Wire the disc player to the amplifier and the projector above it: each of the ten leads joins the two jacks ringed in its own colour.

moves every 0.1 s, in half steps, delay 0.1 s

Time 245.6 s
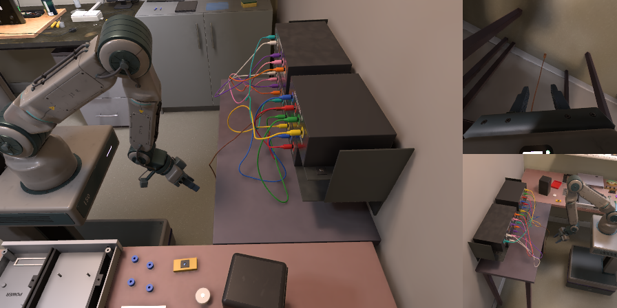C545 R462695407560580507457524587044e448559389

R504618505540536470500
R510620503529524482500
R514606504517514494500
R520574505508506498500
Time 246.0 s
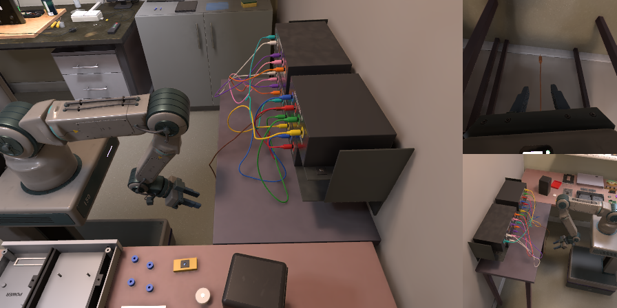C545 R464719407575566509482507598044e461600389

R521542503
R513518501
hold
hold
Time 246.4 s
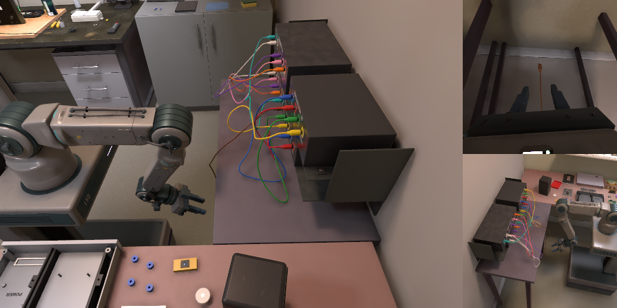C545 R467727408575565510483505598044e461611389

hold
hold
R510514503
R520532505
R535556507503502499500
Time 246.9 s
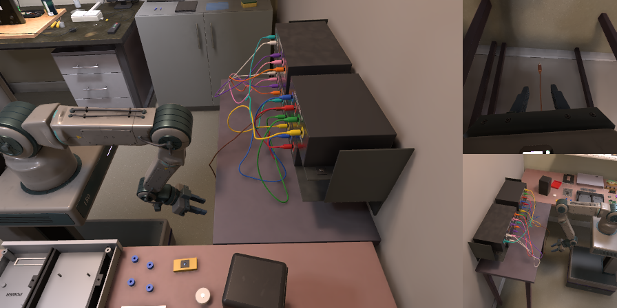C545 R468729408575565510483505598044e461611389

R544570507504504498500
R538562506504502498500
R525542505
R513520501
